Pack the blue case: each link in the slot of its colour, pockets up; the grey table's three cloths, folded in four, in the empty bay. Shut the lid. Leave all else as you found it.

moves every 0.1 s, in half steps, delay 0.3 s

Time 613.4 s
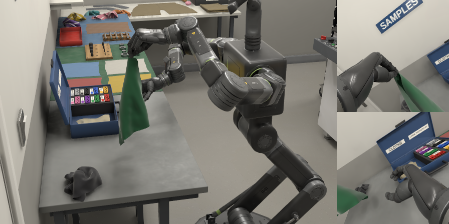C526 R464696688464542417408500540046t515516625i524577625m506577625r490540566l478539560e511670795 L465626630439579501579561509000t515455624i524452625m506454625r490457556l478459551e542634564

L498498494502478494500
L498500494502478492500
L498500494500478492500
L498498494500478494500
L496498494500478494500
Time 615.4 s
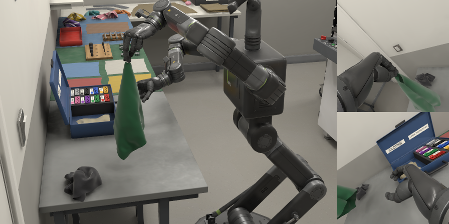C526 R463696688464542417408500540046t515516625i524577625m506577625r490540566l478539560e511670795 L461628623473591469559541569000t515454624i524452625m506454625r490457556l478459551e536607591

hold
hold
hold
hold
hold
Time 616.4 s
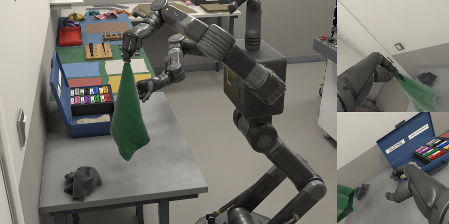C526 R463696688464542417408500540046t515516625i524577625m506577625r490540566l478539560e511670795 L461628622475591468557541571000t515454624i524452625m506453625r490457556l478459551e536606593

hold
hold
hold
hold
hold
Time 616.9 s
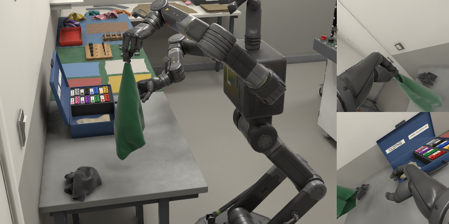C526 R463696688464542417408500540046t515516625i524577625m506577625r490540566l478539560e511670795 L461628622475591468557541571000t515454624i524452625m506453625r490457556l478459551e536605593

hold
hold
hold
hold
hold
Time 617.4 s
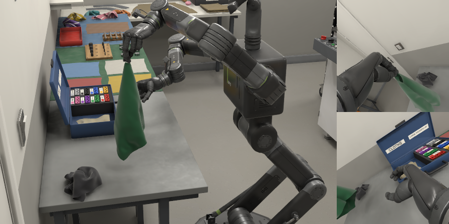C526 R463696688464542417408500540046t515516625i524577625m506577625r490540566l478539560e511670795 L461628622475591468557541571000t515454624i524452625m506453625r490457556l478459551e536605593

hold
hold
hold
hold
hold
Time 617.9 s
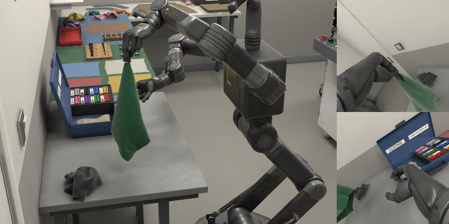C526 R463696688464542417408500540046t515516625i524577625m506577625r490540566l478539560e511670795 L461628622475591468557541571000t515454624i524452625m506453625r490457556l478459551e536605593

hold
hold
hold
hold
hold
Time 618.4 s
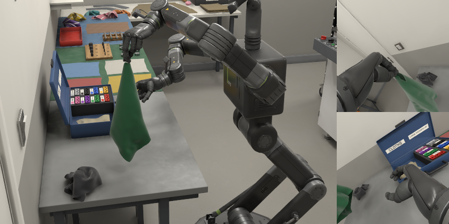C526 R463696688464542417408500540046t515516625i524577625m506577625r490540566l478539560e511670795 L461628622475591468557541571000t515454624i524452625m506453625r490457556l478459551e536605593

hold
hold
hold
hold
hold
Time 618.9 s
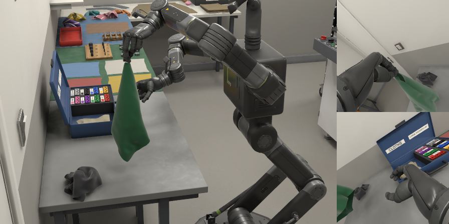C526 R463696688464542417408500540046t515516625i524577625m506577625r490540566l478539560e511670795 L461628622475591468557541571000t515454624i524452625m506453625r490457556l478459551e536605593

hold
hold
hold
hold
hold
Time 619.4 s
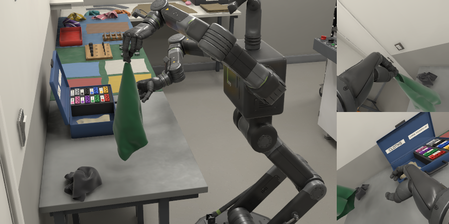C526 R463696688464542417408500540046t515516625i524577625m506577625r490540566l478539560e511670795 L461628622475591468557541571000t515454624i524452625m506453625r490457556l478459551e536605593

hold
hold
hold
hold
hold
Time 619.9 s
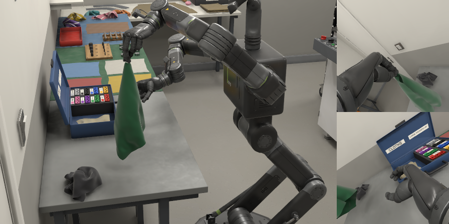C526 R463696688464542417408500540046t515516625i524577625m506577625r490540566l478539560e511670795 L461628622475591468557541571000t515454624i524452625m506453625r490457556l478459551e536605593

hold
hold
hold
hold
hold
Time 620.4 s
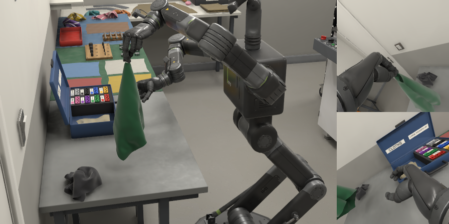C526 R463696688464542417408500540046t515516625i524577625m506577625r490540566l478539560e511670795 L461628622475591468557541571000t515454624i524452625m506453625r490457556l478459551e536605593

hold
hold
hold
hold
hold
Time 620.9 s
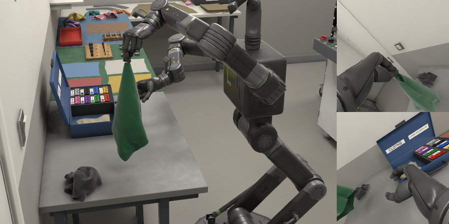C526 R463696688464542417408500540046t515516625i524577625m506577625r490540566l478539560e511670795 L461628622475591468557541571000t515454624i524452625m506453625r490457556l478459551e536605593

hold
hold
hold
hold
hold
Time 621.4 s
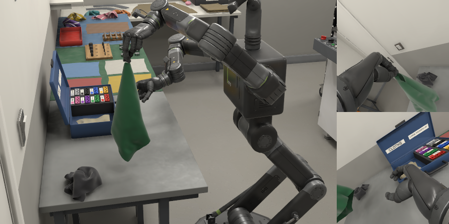C526 R463696688464542417408500540046t515516625i524577625m506577625r490540566l478539560e511670795 L461628622475591468557541571000t515454624i524452625m506453625r490457556l478459551e536605593

hold
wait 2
R500498492498496500500t500505500i500497500m500497500
R499498484494490500500t500506500i500495500m500495500e504512502
R495496474490484500500t500506500i500495500m500495500e506522502
R493496468486480499500t500504500i500495500m500495500e506528498
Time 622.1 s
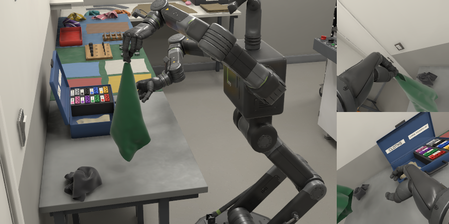C526 R463696688464542417408500540046t515516625i524577625m506577625r490540566l478539560e511670795 L461628622475591468557541571000t515454624i524452625m506453625r490457556l478459551e536605593

R492496462484476501500t500507498m500497499r500500499e504528498
R494498460484474501500t500501500m500498500r500500499e504532496
R492496460484474501500t500505499i500497500m500498500e500532492
R492496460484474499500t500498501i500499500m500500501r500500501e499532488
R492496460484474499500r500500501e497536484
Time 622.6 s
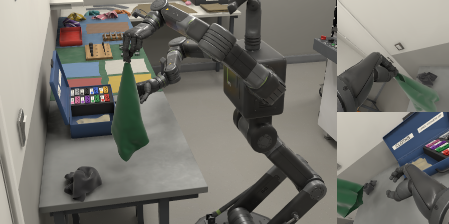C526 R462695681477534409404503526032t515524624i524571625m506571625r490540566l478539560e512675794 L461628622475591468557541571000t515454624i524452625m506453625r490457556l478459551e536605593

R492496460484476501500i500501500e493534480
R492496460484476501500e489532475
R492496458484474499500e487530471
R492496458482474499500
R490496457482476501500
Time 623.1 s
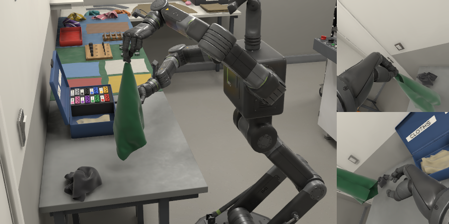C526 R461694671498521402400506503030t515525625i524569625m506570626r490540566l478539560e511683791 L461628622475591468557541571000t515454624i524452625m506453625r490457556l478459551e536605593

R492496458484476501500
R492496458484476499500
R492496458484474499500
R492496458484474499500
R492496462486478501500
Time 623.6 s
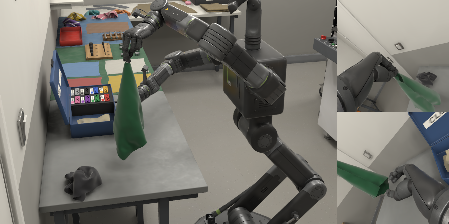C526 R459693660521506402402504480031t515524625i524570625m506570626r490540566l478539560e506689782 L461628622475591468557541571000t515454624i524452625m506453625r490457556l478459551e536605593

R494496466488482501500
R497498476492486500500
R499496484494490500500
hold
R502498496
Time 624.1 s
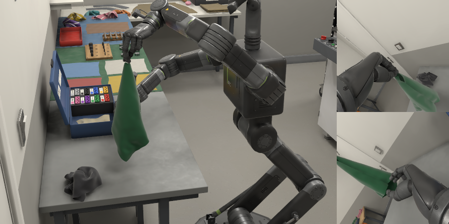C526 R457692650541494409409501459031t515524625i524570625m506570626r490540566l478539560e499689771 L461628622475591468557541571000t515454624i524452625m506453625r490457556l478459551e536605593

hold
hold
hold
hold
hold
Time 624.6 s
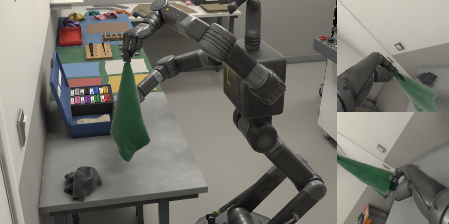C526 R457692648545491411411500455031t515524625i524570625m506570626r490540566l478539560e498689768 L461628622475591468557541571000t515454624i524452625m506453625r490457556l478459551e536605593

R502498500498500500500 L504496498500504500500
L504494498500508502500e514490495
R504500498496500498500 L504490498500514504500e525484489
R504498498496500498500 L506488498500518504500e525488481
R504500498494500498500 L506486498500522504500
R502500498494500498500 L504486496500524504500
R504502496492500496500 L504486498500524504500
R504500496492500496500 L504486498500524504500
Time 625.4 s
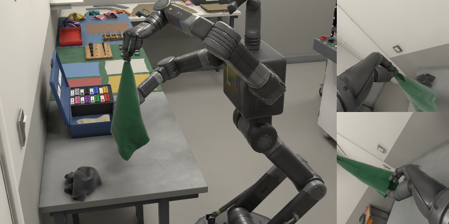C526 R458692648544488411411500455031t515524625i524570625m506570626r490540566l478539560e498691767 L462626622470591470562542566000t515454624i524452625m506454625r490457556l478459551e540603591

R506502496490500496500 L504486498500524504500
R504502498490500496500 L504486498500526504500
R504502496490500496500 L504486498500526504500
R504500496490500496500 L504486496500524504500
R506502496490500496500 L504486498500524504500
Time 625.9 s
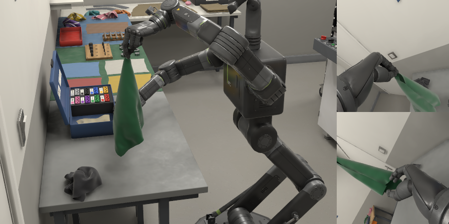C526 R458693648544481412411500455031t515524625i524570625m506570626r490540566l478539560e500695766 L462623622462589477573545552000t515453624i524452625m506454625r490457556l478459551e545605582

R504500498490502496500 L504486498500524504500
R504502498490500496500 L504486498500526504500
R506500498490500496500 L504486498500526504500
R506502496490500496500 L502486498500526504500
R506502496490500496500 L502486498500524504500
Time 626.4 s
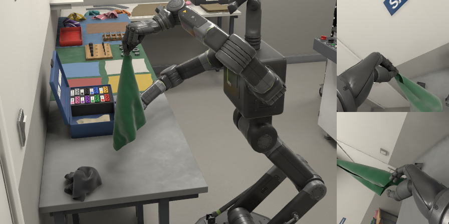C526 R459693647543472414410500456031t515524625i524570625m506570626r490540566l478539560e502701763 L462620621455588486581547534000t515453624i524452625m506454625r490457556l478459551e549609574

R504502498490500496500 L504486498500524504500
R504500498488500495500 L504486500500524506500
R504500498488500495500 L504486500500524506500
R504502498490500496500 L502486500500526504500
R506502496490500496500 L502484498500526504500
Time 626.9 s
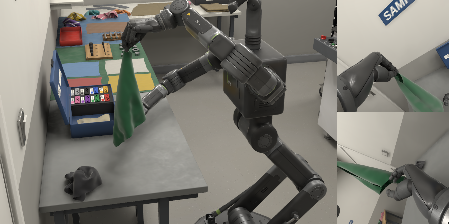C526 R459694646541463417411500455031t515524625i524570625m506570626r490540566l478539560e504706761 L462617621450586496585550515000t515453624i524452625m506454625r490457556l478459551e553614568

R506502496490500496500 L502486498500524504500
R504500498490500496500 L504486500500524504500
R504500498490500496500 L502486500500526504500
R506502498490500496500 L502484500500526504500
R504502498490500496500 L502486498500524504500
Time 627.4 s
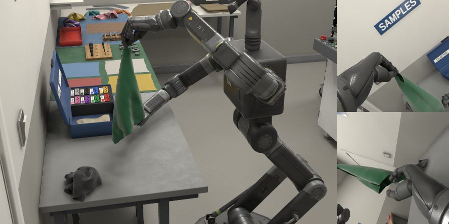C526 R460694646540454421411500455031t515524625i524570625m506570626r490540566l478539560e507710757 L462614621447584506584553497000t516453624i524452625m506454625r490457556l478459551e555619563

R504500498490500496500 L502486500500524504500t504469483
R504500498490500496500 L502488500500524504500
R504500498490500496500 L502486500500526504500
R504502498492500496500 L502486500500524504500t500504501i500499500m500497501
R504500500492500496500 L502486500500524504500i500498501m500495501r500501504l501501503e496510498
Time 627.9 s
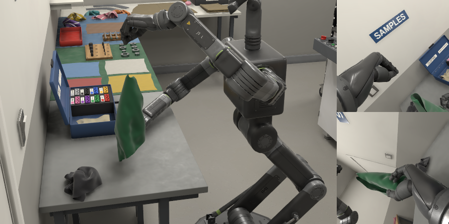C526 R461695645538446425411500455031t515524625i524570625m506570626r490540566l478539560e509714754 L462611621447583518580556478000t515453623i524452625m506454625r490457556l478459551e556624560

R504500502 L502488500500520504500r500502506l501502505
R504498500496500498500 L502490502500514504500t500495498i498504498m500500499
R502498500496500500500 L502492504500508502500t501492496i498506497m500502498r500499498l500499498
L502496504t501495497i498505498m500501499r500499497l501499498
Lt500499499i499503499m500499500l501499498
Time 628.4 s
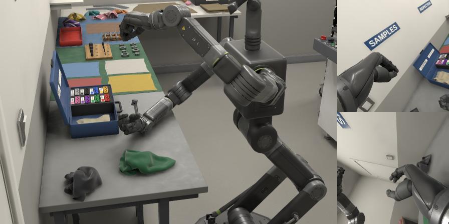C526 R461695644535440429411500455031t515524625i524570625m506570626r490540566l478539560e511717751 L462608621449581528572558462000t516454624i525448626m506452625r490458559l479460554e554627559

Lt500501500i499502500r500499498l500499499
Lm499498501r500500499l500500499
Lr500500501l500500501
Lt500500499i500502499r500501502l501501502
Lr500501502
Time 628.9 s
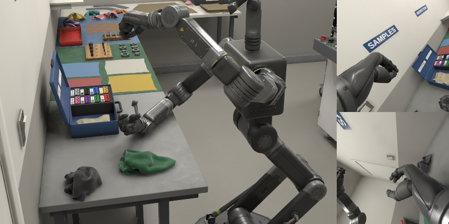C526 R461695644535438430411500455031t515524625i524570625m506570626r490540566l478539560e511717750 L462607621449581530570559459000t516453623i525448626m506452624r490458558l479459553e554628559

Lt500500499m500498501
Lr500500501
Lt500500499i500499500
hold
hold
Lm499497502
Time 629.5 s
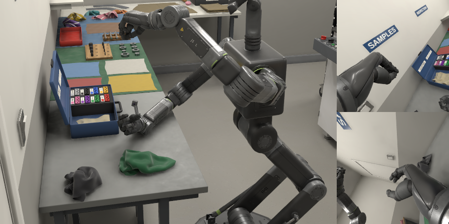C526 R461695644535438430411500455031t515524625i524570625m506570626r490540566l478539560e511717750 L462607621449581530570559460000t515456622i524451625m505452624r490458560l479460554e554628559

Li501498501
hold
Lm500499500
hold
R502498504 L502498506
R502498506
L502498506
Lm500501500
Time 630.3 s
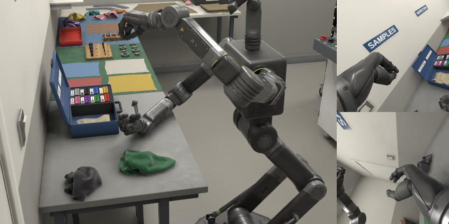C526 R461695644535438430411500455031t515524625i524570625m506570626r490540566l478539560e511717750 L462607621449581530570559460000t515456622i525450626m504449625r490458560l479460554e554628559

Lm501501500
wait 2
Re490490506 Lt501498500m500501499
Re477476511 Li499500499
R502496502e469464513
Re469460511
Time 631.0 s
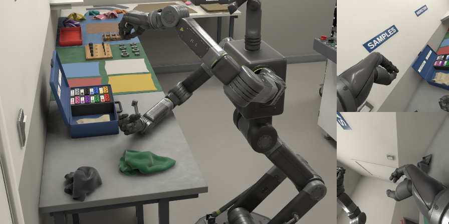C526 R461695645535438430411500455031t515524625i524570625m506570626r490540566l478539560e511717751 L462608621449581530570559460000t515456622i525449626m505449626r490458560l479460554e554628559

Re468458507
Re468458505 Li501499500
Re468456503
Re468454499 Lt501498499
Re468452495 Lm501502499
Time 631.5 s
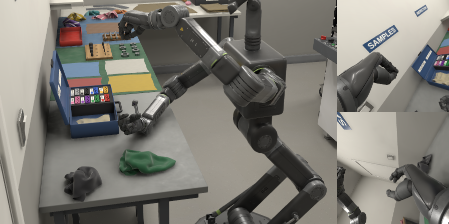C526 R461695645535438430411500455031t515524625i524570625m506570626r490540566l478539560e504709753 L462607622449581530570559460000t515457622i524451625m505450625r490458560l479460554e554628559

Re468450493
Re468450489
Re471450485 Li502496501
R502496504504500502500 L504502500498500498500t500503500i502491502m500497500r500501501l500500501
R504494506510502504500 L506510496t500515501i503484502m500486501r500501503l500500502
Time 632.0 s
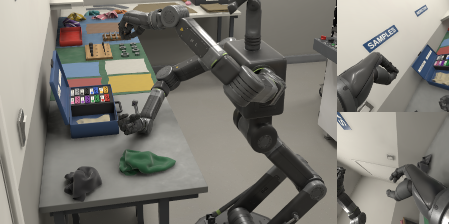C526 R461695645535438430410500455031t515524625i524570625m506570626r490540566l478539560e496697753 L462608622449581530570559460000t515457622i524451625m505450625r490458560l479460554e554628559

R503492512516502507500 L506518492498498496500t499525501i502479501m500478501r500501505
R505490514520502509500 L506522490498498496500t500523501i500478499m500482500r500501505l500500502
R505488518526502511500 L507528488496498494500i500484500m500487500r500500502l500500502
R507488518531502513500 L507534484496498494500i498493499r500500501
R507486520535502514500 L507538480494496492500t500501500
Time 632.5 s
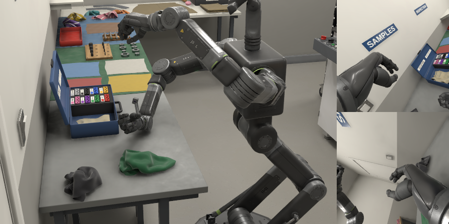C526 R461695646536444426410500456031t515524625i524570625m506570626r490540566l478539560e492689754 L462610620450582529571558459016t515469623i527438627m506438626r490460563l479460556e554629558

R507486520535504516500 L509542478494496492500t500500501i498501499l500501501
R507486520533504516500 L511546476494496492500e519512487
R507486518533504516500 L511550474494494490500e521510487
R507484518535502516500 L509550474494494490500t500499500m501500499l501500501
R507484518535502516500 L509550474494496490500l501500501
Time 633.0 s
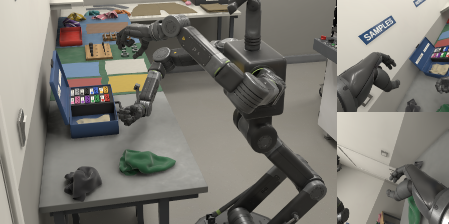C526 R463693649539470413409501459031t515524625i524570625m506570626r490540566l478539560e493678765 L464619615455586525575552459043t515483624i525424626m506425626r490460566l478460558e557632555

R507486516533504514500e511456531 L509550474494496490500t500499500
R509486514533504514500e511464525 L509550474494496490500
R510488510533500516500e511470523 L509548474494494490500
R510486506533498516500e509480516 L509550474494494490500
R510488500533496516500e508496508 L511552478494496490500
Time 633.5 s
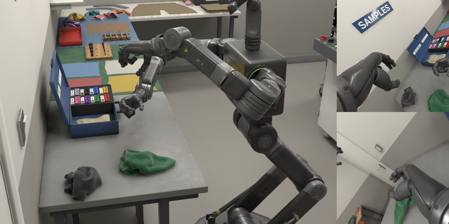C526 R464692654538502407407501462031t515524625i524570625m506570626r490540566l478539560e495667775 L466633608462590519581543461042t515482624i524424626m507425625r490460566l479461559e562637552

R512488497533496516500e504506506 L511554478495496488500
R512490497535494516500e498496498 L509554482495496488500
R510488494533494518500e493478488 L509552486495496488500
R512490495533496518500e489466481 L511556488493496486500
R512488495533496516500e489460481 L510554490493496486500
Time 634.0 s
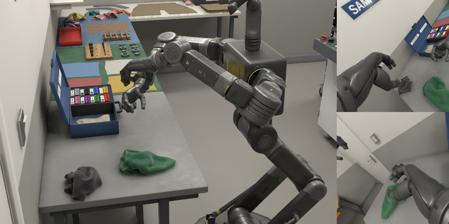C526 R466691655536534413408499461031t515524625i524570625m506570626r490540566l478539560e497664779 L468647602470594514587533463042t515482624i524424626m507425625r490460566l479461560e565641550

R512490495533496516500e487454475 L510556490495496486500
R512490493533494516500e487458475 L510556490495496488500
R512490495533494516500e487458469 L511554488495496488500
R512490495533496516500e489452469 L510552490495498488500
R512492495533496518500 L508550492495498488500
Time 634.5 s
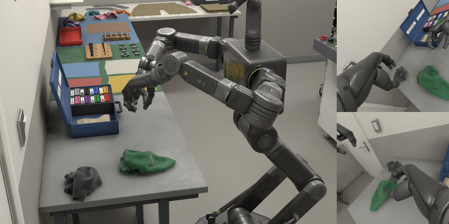C526 R468689654532563429410497457031t515524625i524570625m506570626r490540566l478539560e495655775 L471661598481598508591521465042t515482624i524424626m507425625r490460566l479461560e567643549

R512492493533496518500 L508544492495498488500
R512492493535494516500 L506538494494498490500
R512492493533494516500 L506534494496498492500
R512492495531496515500 L506528496498498494500
R510494494529496513500 L506520496498498496500
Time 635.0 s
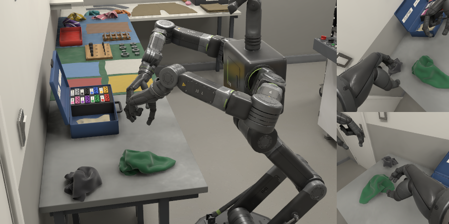C526 R470689653523584452412497453031t515524625i524570625m506570626r490540566l478539560e492644766 L473675595492600504594509466042t515482624i524424626m507425625r490460566l479461560e567646548

R510494494526496511500 L504516498498498496500
R508494496522496509500 L504514500498498496500
R508496498516498507500 L502512500498498496500
R506496500510500506500e503480482 L502510500
L502506500498500498500
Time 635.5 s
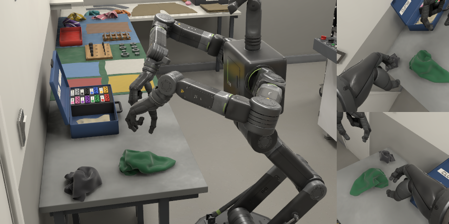C526 R472688652513596477414499449031t515524625i524570625m506570626r490540566l478539560e491634755 L475682593497600502595503468042t515482624i524424626m507425625r490460566l479461560e567647548

L504502502
hold
R502498502500498500500
hold
R502498502500500500500
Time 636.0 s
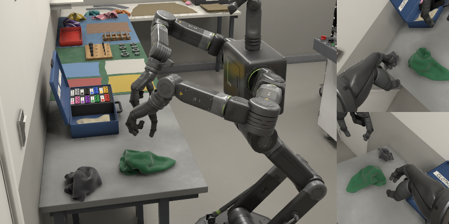C526 R473688651509598485414500448031t515524625i524570625m506570626r490540566l478539560e491630751 L475685593500600501595500468042t515482624i524424626m507425625r490460566l479461560e566648548

hold
hold
R504502510500496504500t500496500i500503500m500503500 L499504516498500498500
R505504520500492506500t500492500i500508500m500508500 L497514532498498494500
R509510532498488508500 L496524550496498490500e461486516
R508512540497484512500 L493530562495496488500
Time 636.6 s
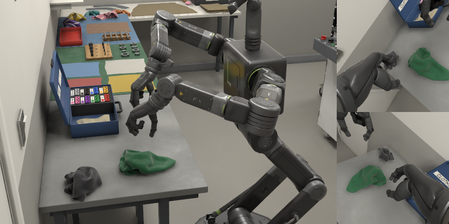C526 R473688651509598485415500448031t515524625i524570625m506570626r490540566l478539560e491630751 L475685593500600500595500468042t515482624i524424626m507425625r490460566l479461560e566648548

R512514547497480514500 L493538576495496484500
R514516551497478516500 L490546586493496482500
R514518555497478518500t500499500e521524569 L488552590493494482500
R515520557497476518500e527522571 L486554585495494484500
R516518555497476518500e531522569 L485558575495496486500
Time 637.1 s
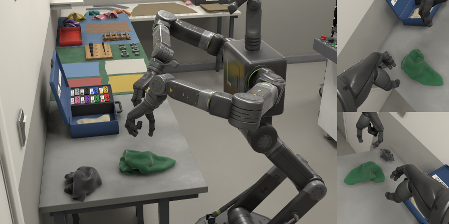C526 R475691660501599484423491437046t515517625i524578625m506578626r490540566l478539560e493633761 L473694607511599497595488471042t515482624i524424626m507425625r490460566l479461560e555645552

R514516549497478516500 L483562565495496486500
R512514541497482514500 L484556553497496488500e444512549
R510512535497486512500 L486546543498496492500
R509508526498488508500 L491532530498498496500
R507504516500492504500 L497522520500498496500
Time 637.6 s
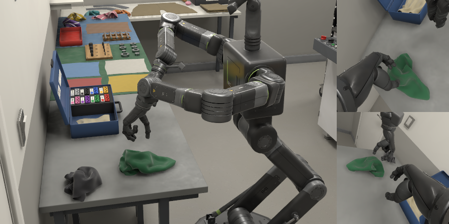C526 R477696673490598480439478423047t515516625i524578625m506578626r490540566l478539560e499639778 L469709626526596493593473476042t515482624i524424626m507425625r490460566l479461560e535647565

R504500506500496502500 L498508508
R502500502 L500502502500500500500
hold
hold
hold
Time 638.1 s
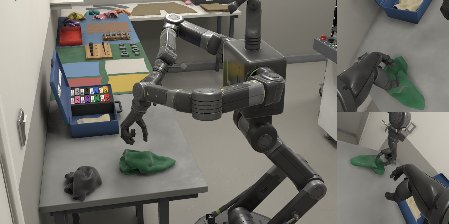C526 R478698678486597478447474419047t515516625i524578625m506578626r490540566l478539560e504643786 L467715632530595493593469478042t515482624i524424626m507425625r490460566l479461560e528649572

hold
hold
R502498496 L502498496
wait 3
L504512498
L504530498
